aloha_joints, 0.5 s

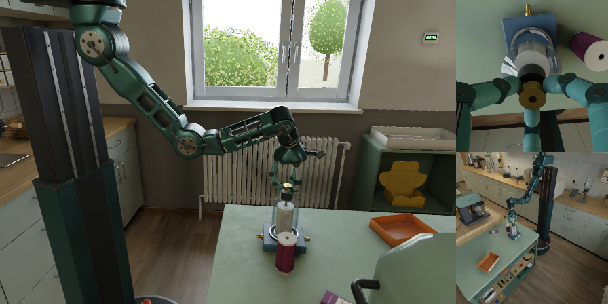R joints -18 34 78 31 -86 132, 556 211 219, 0 -1 -100, -33 -95 1, 28, tips 0 -22 151, 19 11 151, -19 11 151. Torso joints 812. Base. Camera 680 -601 640, -35 87 -35, 93 38 0
[-0.310, 0.598, 1.357, 0.539, -1.506, 2.304, 0.19, 0.000, -0.022, 0.151, 0.019, 0.011, 0.151, -0.019, 0.011, 0.151, 0.812, 0.000, 0.000, 0.000]

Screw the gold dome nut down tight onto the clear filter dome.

[-0.297, 0.898, 0.762, 0.656, -1.954, 1.239, 0.21, 0.000, -0.024, 0.151, 0.020, 0.012, 0.152, -0.021, 0.012, 0.152, 0.812, 0.000, 0.000, 0.000]
